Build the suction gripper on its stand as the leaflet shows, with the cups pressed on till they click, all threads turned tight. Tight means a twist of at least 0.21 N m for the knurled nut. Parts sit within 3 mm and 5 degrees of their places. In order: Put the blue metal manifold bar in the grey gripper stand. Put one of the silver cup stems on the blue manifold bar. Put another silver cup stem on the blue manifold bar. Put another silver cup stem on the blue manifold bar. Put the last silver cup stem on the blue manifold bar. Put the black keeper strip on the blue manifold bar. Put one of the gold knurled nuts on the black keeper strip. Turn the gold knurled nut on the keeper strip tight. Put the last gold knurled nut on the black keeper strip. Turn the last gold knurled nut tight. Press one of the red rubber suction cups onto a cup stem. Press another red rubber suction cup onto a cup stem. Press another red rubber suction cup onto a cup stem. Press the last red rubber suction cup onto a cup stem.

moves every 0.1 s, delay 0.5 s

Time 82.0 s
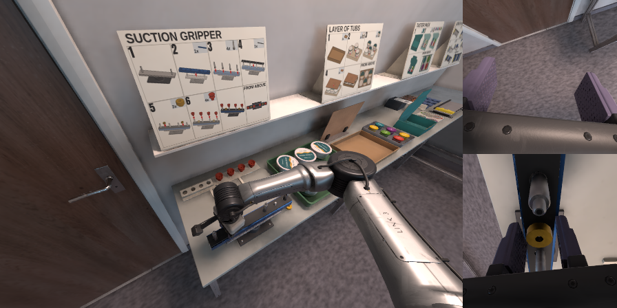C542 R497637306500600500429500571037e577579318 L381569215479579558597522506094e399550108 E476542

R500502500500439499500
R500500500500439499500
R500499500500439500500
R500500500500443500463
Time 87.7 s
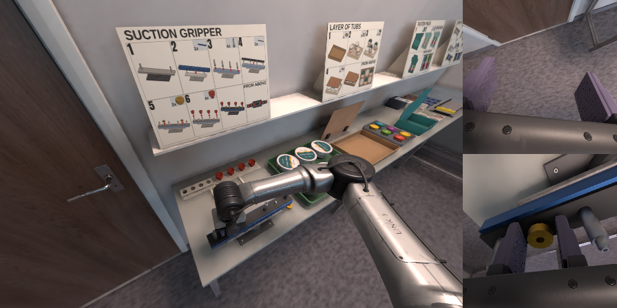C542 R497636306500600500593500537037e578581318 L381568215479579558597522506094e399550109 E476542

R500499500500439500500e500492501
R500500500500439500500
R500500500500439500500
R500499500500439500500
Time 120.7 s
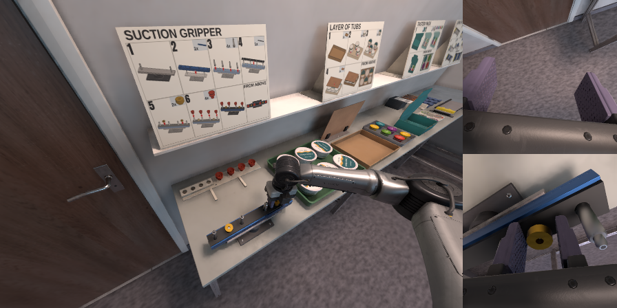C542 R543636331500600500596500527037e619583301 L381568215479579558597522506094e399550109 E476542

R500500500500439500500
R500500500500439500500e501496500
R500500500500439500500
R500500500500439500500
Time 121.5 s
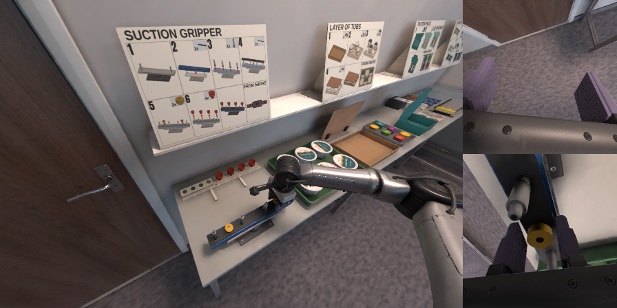C542 R543636331500600500453500588037e619582301 L381568215479579558597522506094e399550109 E476542

R500500500500438500500
R500501500500438499500
R500500500500443500463
R500500500500464500500
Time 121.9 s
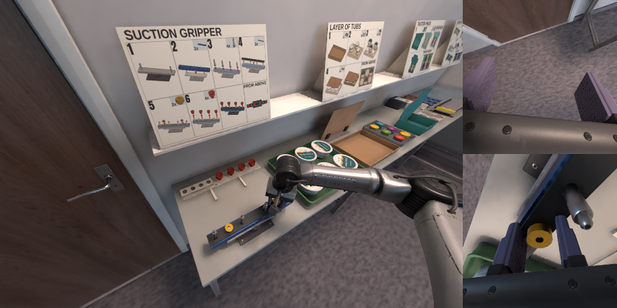C542 R543636331500600500402499519037e619581301 L381568215479579558597522506094e399550109 E476542

R501500500500486500500
R500500500
hold
hold
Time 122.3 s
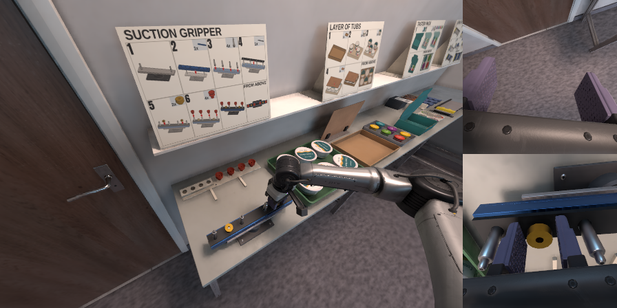C542 R543636331500600500424500435037e619580302 L381568215479579558597522506094e399550109 E476542

R500500500500504500500
R500500500500525500500
R500500500500547500500e500499500
R500500500500558500500
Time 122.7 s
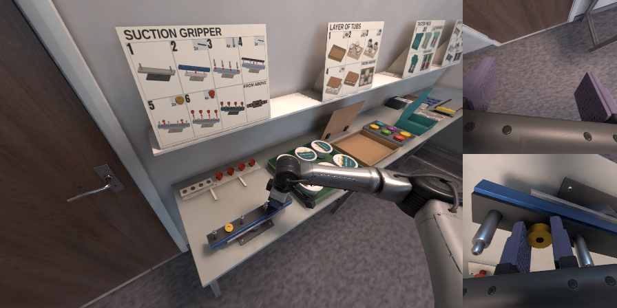C542 R543636331500600500448500414026e619580301 L381568215479579558597522506094e399550109 E476542

R500500500500560500500
R500500500500561500500
R500500500500561500500e500500500
R500500500500561500500
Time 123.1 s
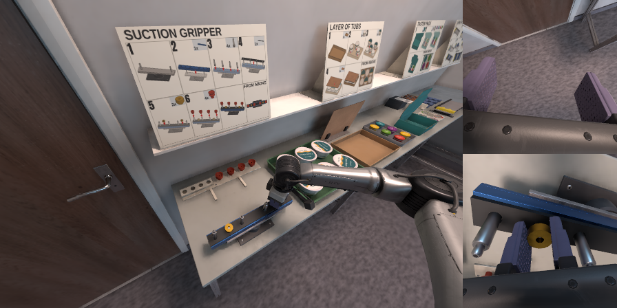C542 R543636331500600500437500423025e619580301 L381568215479579558597522506094e399550109 E476542

R500500500500561500500
R500500500500561500500
R500500500500561500500e500501500
R500500500500561500500
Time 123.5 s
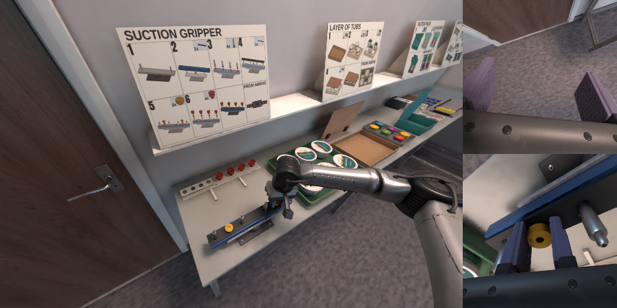C542 R543636331500600500400500498025e619581301 L381568215479579558597522506094e399550109 E476542

R500500500500561500500
R500500500500561500500e500501500
R500500500500561500500
R500500500500561500500
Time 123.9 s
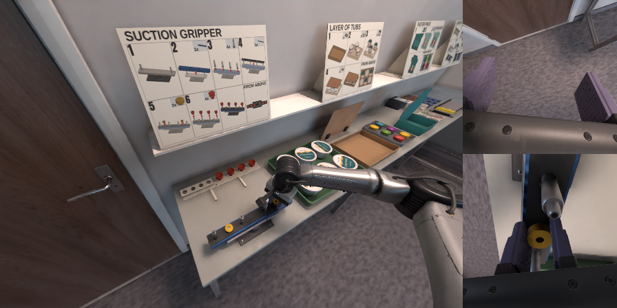C542 R543637331500600500435500576025e619582301 L381569215479579558597522506094e399550109 E476542

R500500500500561500500e500501500
R500500500500561500500
R500500500500561500500
R500500500500561500500e500501500
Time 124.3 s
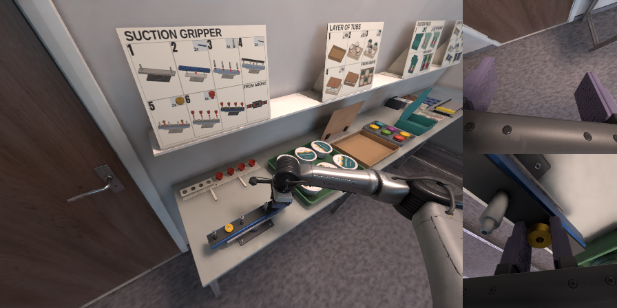C542 R543637331500600500518500598025e619583301 L381568215479579558597522506094e399550109 E476542

R500500500500561500500
R500500500500561500500
R500500500500561500500
R500500500500561500500e500500500
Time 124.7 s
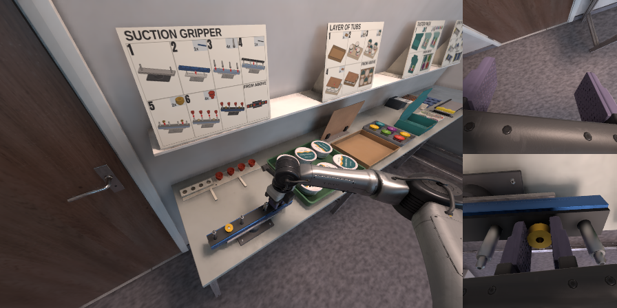C542 R543636331500600500587500548025e619583301 L381568215479579558597522506094e399550109 E476542

R500500500500561500512
R500500500500561500500
R500500500500557500500
R500500500500536500500
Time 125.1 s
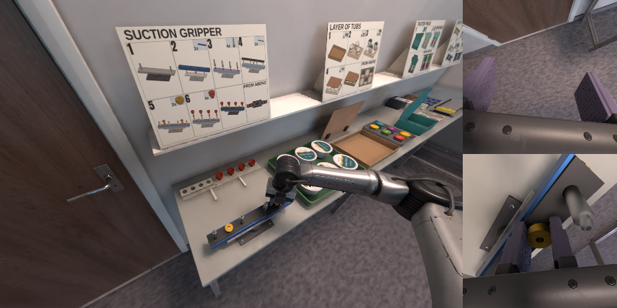C542 R543636331500600500593500463025e619584301 L381568215479579558597522506094e399550109 E476542

R500500500500514500500
hold
hold
hold
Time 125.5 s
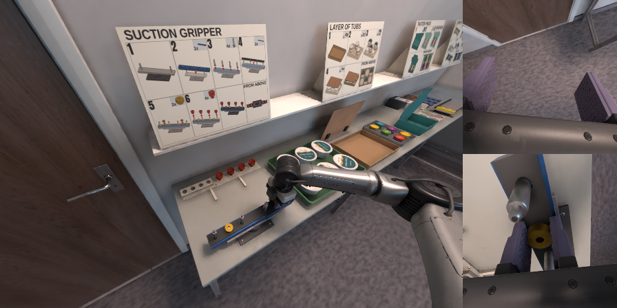C542 R543636331500600500530500405025e619584301 L381568215479579558597522506094e399550109 E476542

hold
R500500500500476500500e499496501
R500500500500451500500
R500500500500440500500
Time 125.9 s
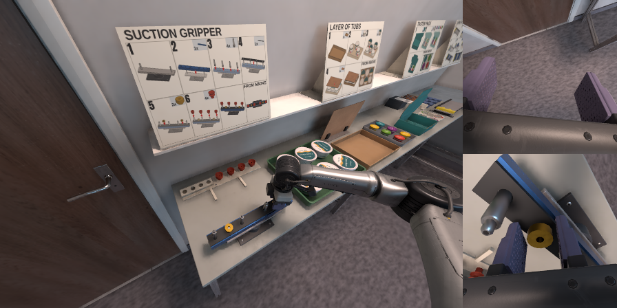C542 R543636331500600500498500400037e619585301 L381568215479579558597522506094e399550109 E476542

R500500500500439500500
R500500500500439500500
R500500500500439500500e499496501
R500500500500439500500
R500500500500439500500
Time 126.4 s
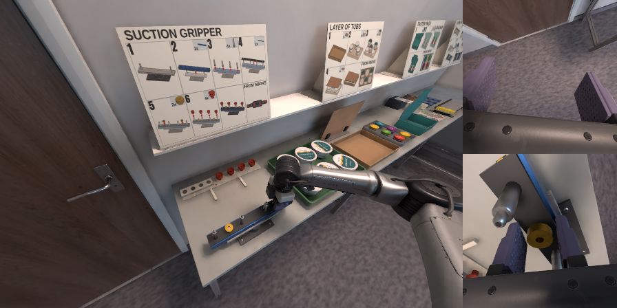C542 R543636331500600500531500405037e619584301 L381568215479579558597522506094e399550109 E476542

R500500500500439500500
R500500500500439500500e501496500
R500500500500439500500
R500500500500439500500
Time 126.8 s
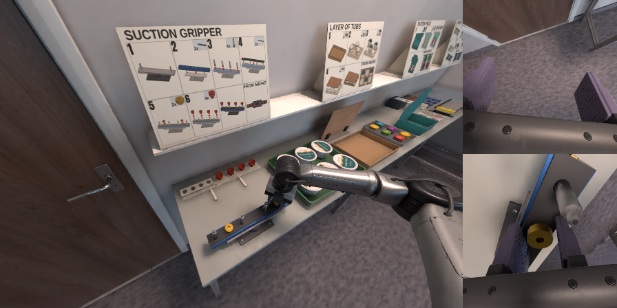C542 R543636331500600500593500464037e619584301 L381568215479579558597522506094e399550109 E476542

R500500500500439501500
R500500500500439501500
R500500500500439500500e499496501
R500500500500439500500
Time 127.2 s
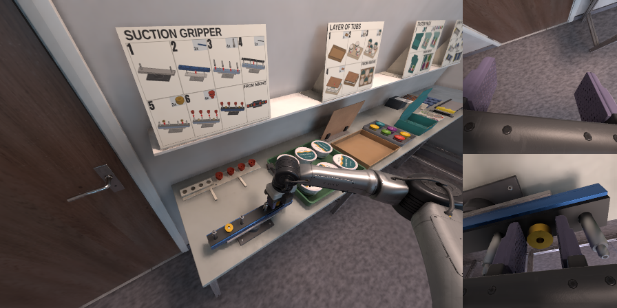C542 R543637331500600500587500550037e619583301 L381568215479579558597522506094e399550109 E476542

R500499500500439500500
R500500500500439500500
R500500500500439500500
R500500500500440500500e499495501
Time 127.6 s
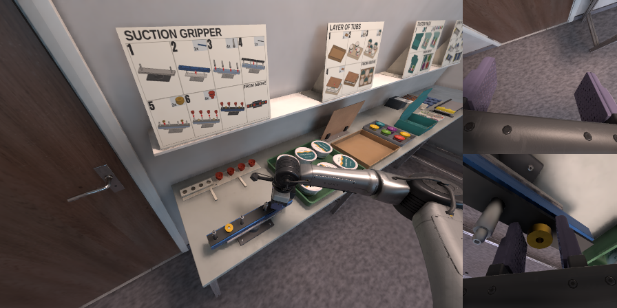C542 R543637331499600500516500599037e619583301 L381568215479579558597522506094e399550109 E476542

R500500500500439500500
R500500500500439500500
R500501500500439500500
R500500500500439500500
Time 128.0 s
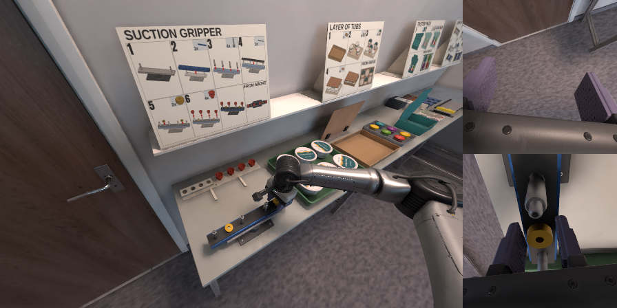C542 R543636331500600500433500575037e619581301 L381568215479579558597522506094e399550109 E476542

R500500500501439500500
R500500500501443500463e501495500
R500500500500464500500
hold
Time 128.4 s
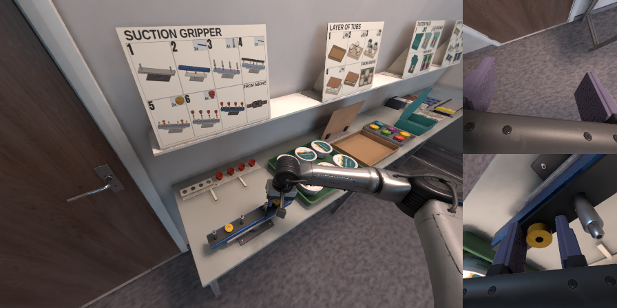C542 R543636331500600500400500496037e619580302 L381568215479579558597522506094e399550109 E476542

R500500500500498500500
hold
hold
hold
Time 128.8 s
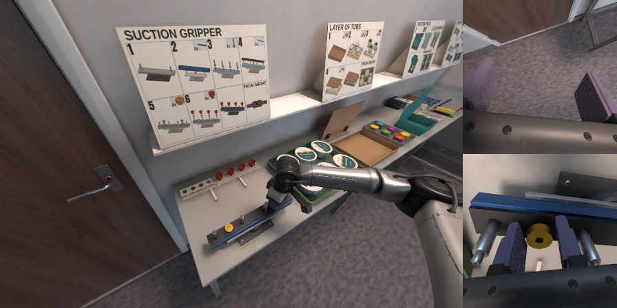C542 R543637331500600500439500421037e619580302 L381568215479579558597522506094e399550109 E476542

hold
R500500500500504500500
R500500500500525500500
R500500500500547500500
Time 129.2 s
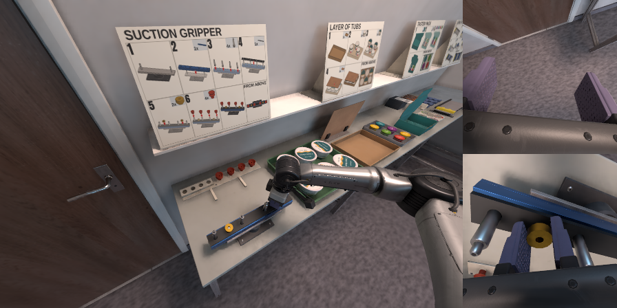C542 R543636331500600500449500414026e619579302 L381568215479579558597522506094e399550109 E476542

R500500500500558500500
R500500500499560500500
R500500499499561500500
R500500499500561500500e500499500
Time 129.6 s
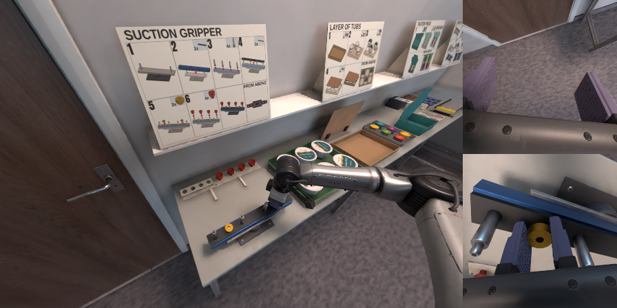C542 R543636331500600500447500415025e619579302 L381568215479579558597522506094e399550109 E476542

R500500499500561500500
R500500499500561500500
R500500499500561500500
R499500500500561500500
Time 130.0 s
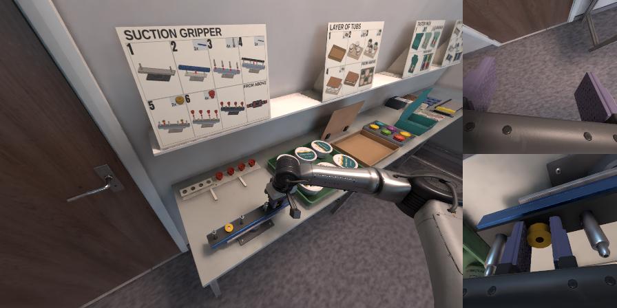C542 R543636331500600500403500475025e619581302 L381568215479579558597522506094e399550109 E476542

R499500500500561500500e501499500
R499500500500561501500
R499500500500561500500
R499500500500561500500
